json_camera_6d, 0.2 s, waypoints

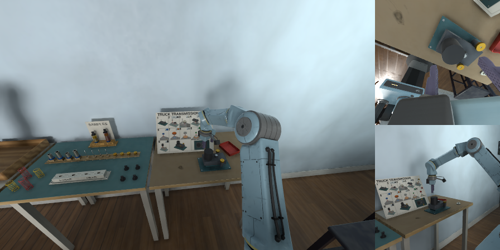R 101 125 804, 0 86 50, 69 -36 63, 72. Camera 1488, 0 -86 -51
{"arm": {"position": [0.101, 0.125, 0.804], "rotation": [-0.727, -0.347, 0.592, 0.687, -0.365, 0.629], "gripper": 0.072}}

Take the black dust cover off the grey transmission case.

{"arm": {"position": [0.101, 0.129, 0.807], "rotation": [-0.725, -0.351, 0.592, 0.688, -0.365, 0.627], "gripper": 0.072}}
